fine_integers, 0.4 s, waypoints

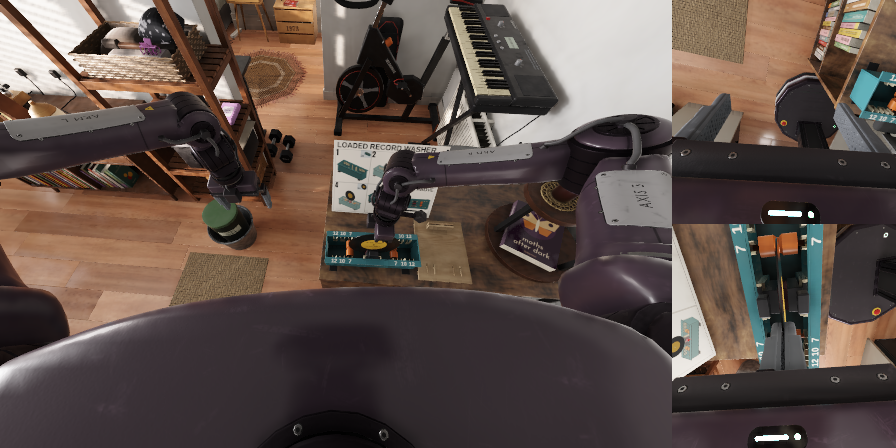R 401 -148 961, 0 0 -100, -100 10 0, 1. L 476 235 1052, 0 0 -100, 0 -100 0, 110. Base. Camera 120 -3 1607, 45 -2 -89, -5 -100 0
40065,-14841,96108,21089,-23231,26,102,47627,23543,105197,31403,9,-34,11000,0,0,0

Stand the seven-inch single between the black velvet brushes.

40068,-14712,96057,21120,-23273,-59,3402,47634,23570,105187,31405,7,-36,11000,6,-3,2
